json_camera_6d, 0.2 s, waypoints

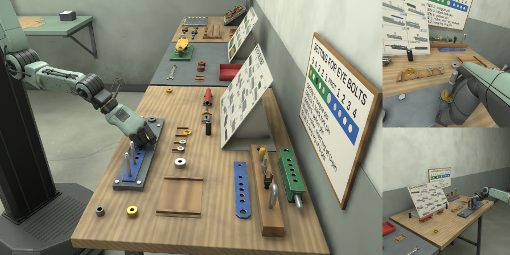R -164 45 1118, 29 64 71, 71 35 -61, 29, tips 22 24 129, 22 91 130, 8 53 88, -13 48 78. Base. Camera 626, -1 -86 -50
{"arm": {"position": [-0.164, 0.045, 1.118], "rotation": [0.640, -0.680, 0.359, 0.713, 0.349, -0.608], "gripper": 0.029, "thumb": [0.022, 0.024, 0.129], "index": [0.022, 0.091, 0.130], "middle": [0.008, 0.053, 0.088], "ring": [-0.013, 0.048, 0.078]}, "base": [0.000, 0.000, 0.000]}

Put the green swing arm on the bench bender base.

{"arm": {"position": [-0.164, 0.044, 1.118], "rotation": [0.640, -0.680, 0.359, 0.713, 0.349, -0.608], "gripper": 0.027, "thumb": [0.022, 0.024, 0.129], "index": [0.022, 0.089, 0.130], "middle": [0.008, 0.053, 0.089], "ring": [-0.013, 0.048, 0.080]}, "base": [0.000, 0.000, 0.000]}
